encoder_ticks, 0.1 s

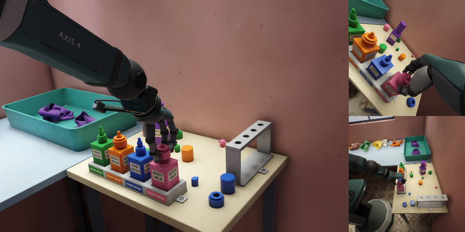R joints -8 -2 125 19 -3, 510 80 920, 1 -3 -100, 98 19 1, 38, tips 14 20 125, 24 72 126, 6 73 125. Torso joints 469. Base. Camera 7 -395 1269, 71 61 -35, 63 -78 -7
1952,2027,3475,2263,2013,38,14,20,125,24,72,126,6,73,125,469,0,0,2048

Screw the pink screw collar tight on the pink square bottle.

1925,2007,3514,2193,1709,39,14,20,125,24,74,126,6,73,125,469,0,0,2048
